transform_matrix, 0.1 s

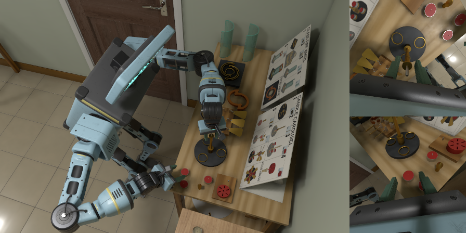R 442 -201 73, 40 67 -62, 86 -50 1, 54. L 536 -22 156, 0 0 -100, -84 -54 0, 36. Base. Camera 706 -661 1311, -26 49 -83, 92 37 -7
right matrix: 0.309 0.864 0.397 0.442 0.543 -0.503 0.673 -0.201 0.781 0.008 -0.624 0.073; gripper: 0.054
left matrix: 0.535 -0.845 0.002 0.536 -0.845 -0.535 0.000 -0.022 0.001 -0.002 -1.000 0.156; gripper: 0.036
base: 0.000 0.000 0.000

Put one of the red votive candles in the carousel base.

right matrix: 0.309 0.864 0.397 0.441 0.543 -0.503 0.673 -0.199 0.781 0.008 -0.624 0.073
